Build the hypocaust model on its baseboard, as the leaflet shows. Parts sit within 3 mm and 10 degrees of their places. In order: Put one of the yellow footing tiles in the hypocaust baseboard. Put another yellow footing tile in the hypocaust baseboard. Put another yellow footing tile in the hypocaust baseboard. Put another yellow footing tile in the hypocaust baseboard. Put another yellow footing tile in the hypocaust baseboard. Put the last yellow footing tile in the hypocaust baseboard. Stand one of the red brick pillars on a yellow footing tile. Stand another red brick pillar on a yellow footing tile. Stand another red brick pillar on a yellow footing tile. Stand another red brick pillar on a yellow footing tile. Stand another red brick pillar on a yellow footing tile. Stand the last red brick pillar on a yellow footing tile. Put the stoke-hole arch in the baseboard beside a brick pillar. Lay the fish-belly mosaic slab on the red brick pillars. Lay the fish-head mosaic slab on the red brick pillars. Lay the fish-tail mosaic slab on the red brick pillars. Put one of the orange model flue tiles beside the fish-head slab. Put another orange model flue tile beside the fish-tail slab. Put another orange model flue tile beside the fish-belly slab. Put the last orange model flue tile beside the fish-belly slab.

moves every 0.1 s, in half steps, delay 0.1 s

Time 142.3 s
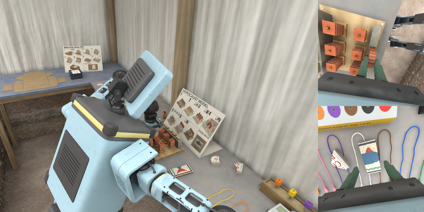C529 R632703344500600500561500421072e555648345 L495698513500600501414500450018e445627568

hold
hold
R500500498
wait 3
R500510500 L500506498500500498500
R502522502 L502514496
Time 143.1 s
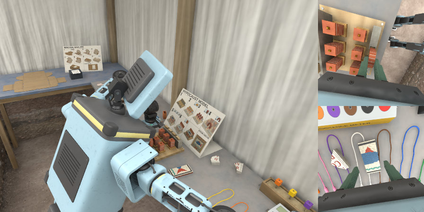C529 R632703344500600500561500421072e555648345 L495698513500600501414500450018e445627568

R506538502 L502518498
R508550505502500498500 L502518500
R504548502 L500518500
R500538500 L500518500
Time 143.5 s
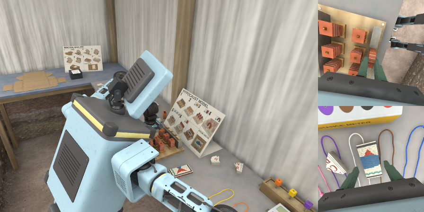C529 R633711344500600500561500421072e556649346 L496701512500600501414501450018e446629568

R500524500
R500514500500500500476
R500508500
R500504500
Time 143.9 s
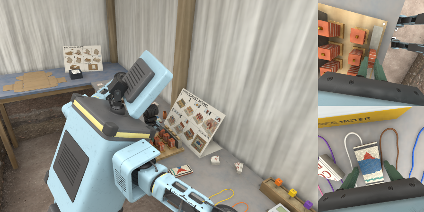C529 R633717344500600501561500421068e557650347 L496704512500600501414501450018e447630569

hold
L500500500
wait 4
L500500500500500500510
L500500500500500500506
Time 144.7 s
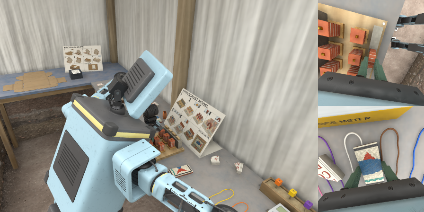C529 R633717344501600501561500421058e557650347 L496704512500600501414501450020e447630569

hold
hold
hold
hold
R500488500 L500492500
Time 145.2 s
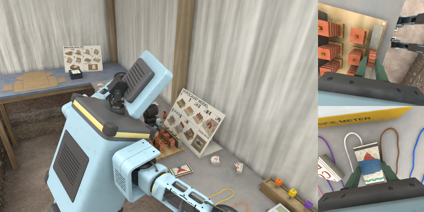C529 R633717344501600501561500421058e557650347 L495704512500600501414501450024e447630569

R500472502 L500480500
R495452510 L500462502
R485442521 L499452510500500500540
R469454546 L502462526500500500540
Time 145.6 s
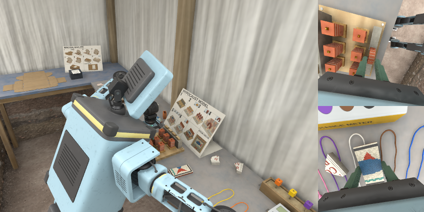C529 R633710346501600501561500421058e556649345 L496698513500600501414501450024e445628569

R453474569500502500500 L503478546500500500540
R444488585 L504492564500500500533
R440490590 L505498578
R438492592502502502500 L504504586500498500500e453508517
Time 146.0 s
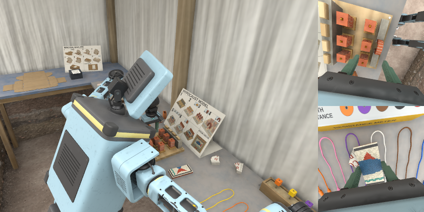C529 R622705361501600500561499420058e549649338 L496694524500600500414501450072e438627571

R438492592 L506504587
R438490590502502502500 L506504585
R440490592500502500500 L506506587
R440492592500502500500 L504510586
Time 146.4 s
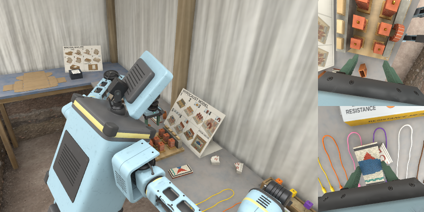C529 R609703380501600500559500419058e545649336 L498695542500600500414500449072e429629575

R438492592502502502500 L504510586
R438492592502502502500 L506510585
R440490592 L506510585e488506503
R440490592500502502500 L506510585
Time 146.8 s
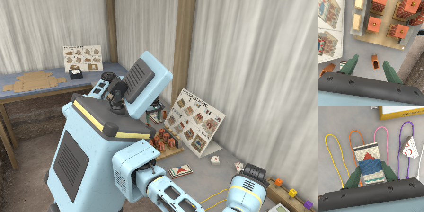C529 R596701400501600500558500419058e548649338 L499697561500600500414500449072e424633577

R438492590 L506510585
R438492588500502500500 L504514584
R440488590e543492547 L504510586
R440490590502502500500e546486557 L504510584
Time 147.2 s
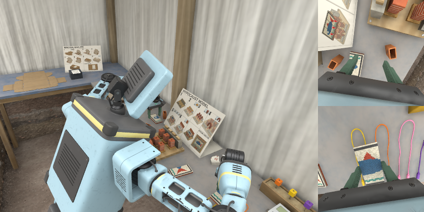C529 R583699419501600500557499418058e555648345 L500699579500600500414500449072e423635577

R440490590e546482563 L507510583502498500500
R440492590500502502500 L505514574
R440490590500502502500 L504514562
R438490590500502500500 L503516544
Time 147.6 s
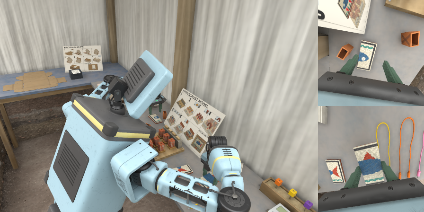C529 R570697439500600500556500417058e566644359 L501701596500600500414500448072e427638577

R438490590500502500500e538484597 L502516524
R440490590e529480602 Le504504500
R440490588502502500500e521480606 L500502502500500500500
R440488590502502500500e515482607
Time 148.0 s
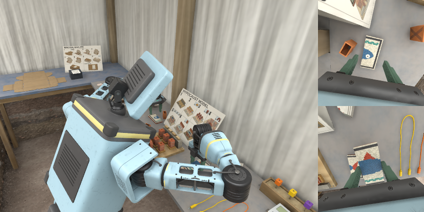C529 R556695458500600500555500416058e574641381 L502704601500600500414500448072e429641577

R438494588500502502500e509488609
R438490590500502500500e501486610
R440488590502502500500e491486610
R440490590502502500500e483490609
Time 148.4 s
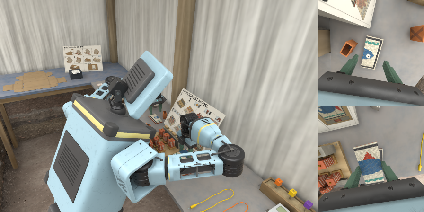C529 R543693478500600500553500415058e576637405 L502704601500600500414500448072e429640577

R440492590500502500500e475490609
R440492590500502500500e467490606
R440494590e461492600
R438496588502502500500
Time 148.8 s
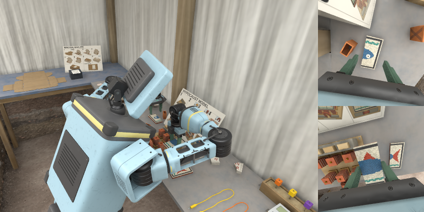C529 R530692497500600499552500415058e571635429 L502704601500600500414500448072e429640577

R440496588
R442498586502502500500
R447502579500502500500
R462508556
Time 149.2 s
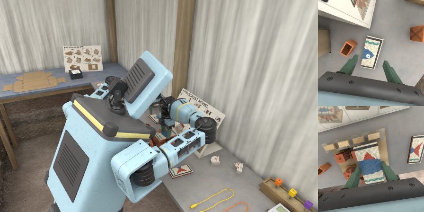C529 R517691516500600500551500414058e560635449 L502704601500600500414500448072e429640577

R478512533
R493510514
hold
hold
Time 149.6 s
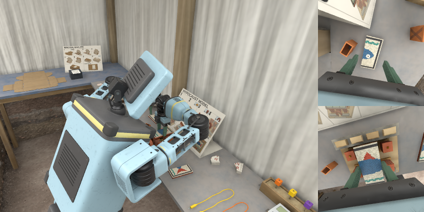C529 R513693523500600500551500414058e553636457 L502704601500600500414500448072e429640577

hold
hold
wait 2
R498506500 L500514500
R498514500502500500500 L500532498
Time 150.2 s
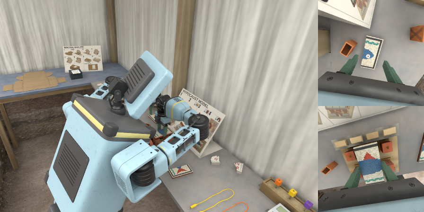C529 R513693523500600500551500414058e553636457 L502704601500600500414500448072e429640577

R498520500 L500552498
R500520500 L500558498
R500518498 L500544500e504512498
R500512498500500500510 L500526500500500498476
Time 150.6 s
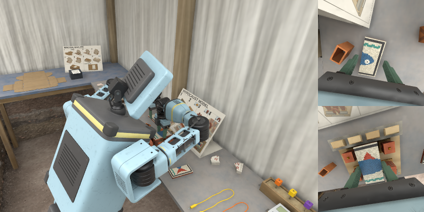C529 R513698523500600501550501414058e554638457 L502715601500600500414500448072e430645577

R500506500500500500506 L500510500
hold
L500502500
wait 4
R500490500 L500488500
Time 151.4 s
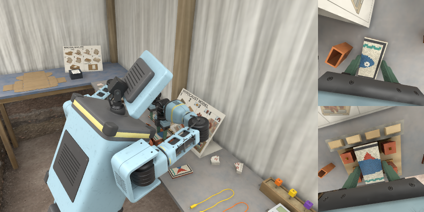C529 R513699523500600500551501414064e554639457 L502717601501600500414501448058e430646577

R502478496500500500508 L500470498
R507468486500502500500 L501444490500508500500
R512468473 L502432476500518500500
R523480451500504500500 L503440450498538498500
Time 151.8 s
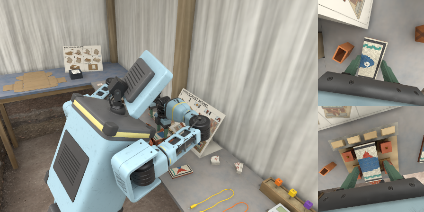C529 R513694521500600500550501413072e555637456 L502709599501600500412501452058e429643577

R535494432500506500500 L505456424498556498500
R539504420500506500500 L506464410498564498500
R539506418498506500500 L506466406496566498500
R539508418498506500500 L506468406496566496500e498480498
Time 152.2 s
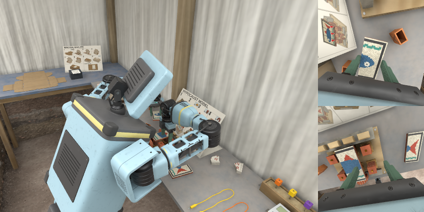C529 R521693506500600501547501412072e563635444 L503700583502600498400502491058e425638577

R541510419498506500500 L506468404496564496500
R542514417 L506468404498564496500
R540520416498504500500 L506472404498566496500
R539520418500506500500e524508411 L506476404498566494500
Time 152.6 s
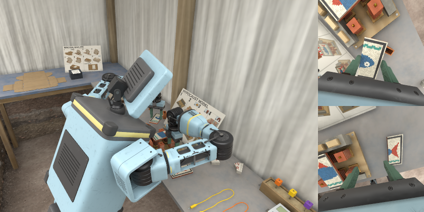C529 R529695488500600500543500410072e572637426 L504693562504600495408505539058e426635577

R539520420500506500500e518504409 L504484404498564494500e520490495
R535522426498506500500 L504492408498562494500e526492494
R530522438 L505496416498556494500e529494492
R521526457498502500500 L504508438498540496500
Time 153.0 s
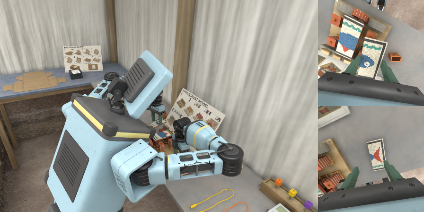C529 R537700472500600500539500408072e576638407 L505690542505600493437509577058e430633575

R511518479500502500500 L502510464500522498500
R505510492 L501510486500510500500
L500504498
hold
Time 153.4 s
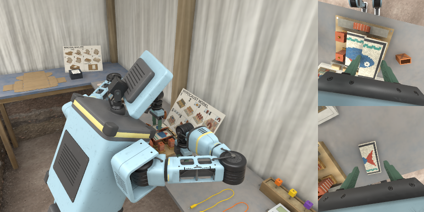C529 R540703467500600500538500408072e576641399 L505692535505600492450510586058e434634574

hold
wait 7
R500516500 L496508502
R502534500 L494516502
R502552500 L496522502498500502500
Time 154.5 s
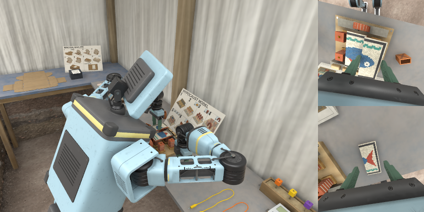C529 R540705467500600500538500408072e576642400 L505693536505600492450510586058e433634575

R502558502 L500520500
R500546500 L500518500
R500524500502500500476 L500514500500502500510
R500510500 L500508500500500500507
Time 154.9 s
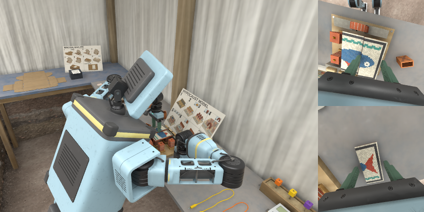C529 R540715467500600500538500408072e577648401 L505697536504599491450510586058e433636575

R500504500
hold
R500502500
hold
hold
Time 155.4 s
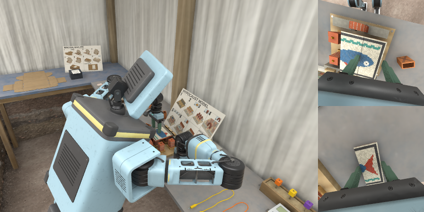C529 R540717467500600501538501408058e577649400 L505698536504599491450510586065e434637575

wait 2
R500490500 L500490500
R500472502 L498480504
R497448510e500466506 L493472514502500500500
R491430521500498500500 L486470527504500500500
R477432549502496500500 L475482548506500502500
